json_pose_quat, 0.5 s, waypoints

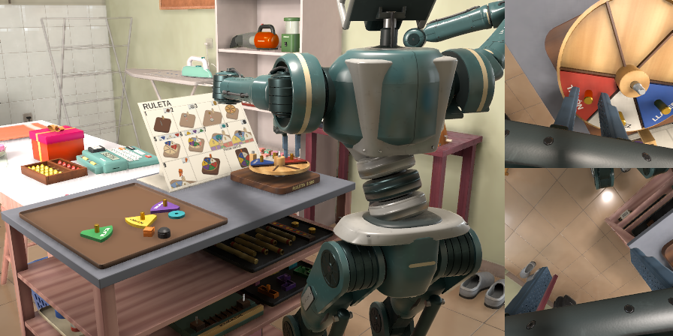R 330 -254 249, 0 0 -100, 0 100 0, 110. L 521 55 87, -2 -2 -100, 11 99 -2, 27. Base. Camera -1065 612 530, 93 -25 -28, -26 -97 -1
{"right": {"position": [0.330, -0.254, 0.249], "rotation": [0.000, 0.000, -1.000, 0.000], "gripper": 0.110}, "left": {"position": [0.521, 0.055, 0.087], "rotation": [0.011, -0.057, -0.998, 0.010], "gripper": 0.027}, "base": [0.000, 0.000, 0.000]}

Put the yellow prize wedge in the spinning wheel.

{"left": {"position": [0.498, 0.099, 0.132], "rotation": [0.009, -0.025, -1.000, 0.007]}}
